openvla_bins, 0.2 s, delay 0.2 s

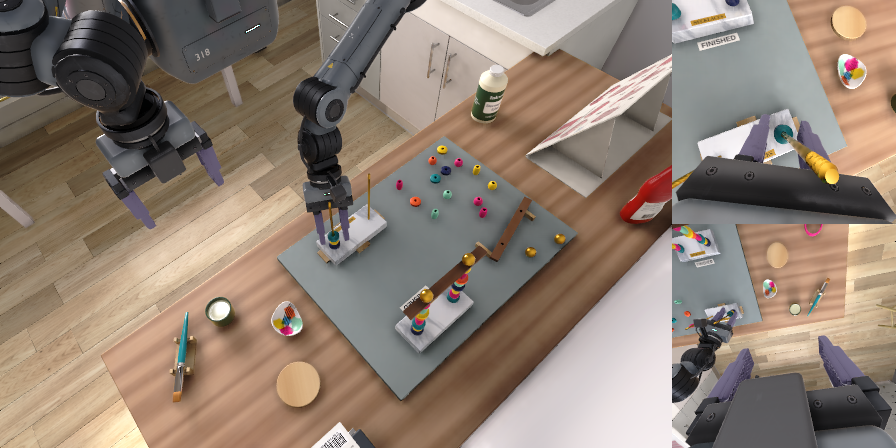R -207 -39 589, 6 54 84, -77 56 -31, 94. L -4 24 947, 13 88 46, -98 17 -4, 40. Base. Camera 894, -6 -54 -84

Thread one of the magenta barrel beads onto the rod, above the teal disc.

128 128 128 128 128 128 255 128 125 128 128 128 128 109 128 128 128
